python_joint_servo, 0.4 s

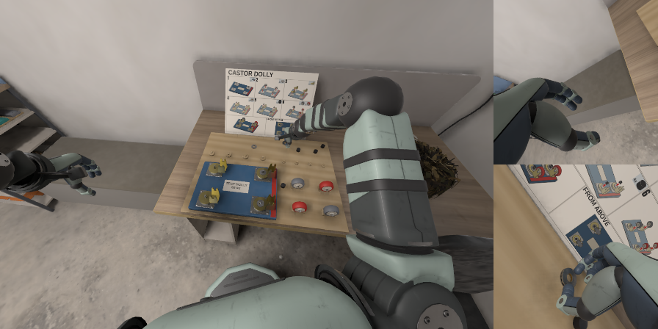R joints 123 13 -3 84 4 0 -2, 628 -323 39, 0 0 -100, 97 -23 0, 11, tips 15 23 90, 14 55 91, 5 37 55, -8 35 49. L joints 168 60 44 130 76 -7 -18, 417 302 251, 0 0 -100, -98 -18 0, 45, tips 12 -10 105, 19 -68 105, 5 -68 106, -8 -34 55. Torso joints 618. Base. Camera 127 -17 594, 60 -14 -79, -22 -97 0
right.servo_j([2.140, 0.227, -0.049, 1.469, 0.072, -0.004, -0.035])
right.gripper.move(0.011)
right.move_thumb(0.015, 0.023, 0.090)
right.move_index(0.014, 0.055, 0.091)
right.move_middle(0.005, 0.037, 0.055)
right.move_ring(-0.008, 0.035, 0.049)
left.servo_j([2.933, 1.039, 0.769, 2.277, 1.328, -0.115, -0.317])
left.gripper.move(0.045)
left.move_thumb(0.012, -0.010, 0.105)
left.move_index(0.019, -0.068, 0.105)
left.move_middle(0.005, -0.068, 0.106)
left.move_ring(-0.008, -0.034, 0.055)
torso.move(0.618)
base.move(0.000, 0.000, 0.000)

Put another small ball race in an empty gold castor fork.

right.servo_j([2.245, 0.140, -0.007, 1.616, -0.066, 0.003, -0.226])
right.gripper.move(0.008)
right.move_thumb(0.014, 0.024, 0.089)
right.move_index(0.015, 0.053, 0.090)
right.move_middle(0.005, 0.037, 0.056)
right.move_ring(-0.008, 0.035, 0.050)
left.servo_j([2.932, 1.039, 0.768, 2.276, 1.327, -0.115, -0.317])
left.move_thumb(0.012, -0.010, 0.104)
left.move_index(0.020, -0.068, 0.105)
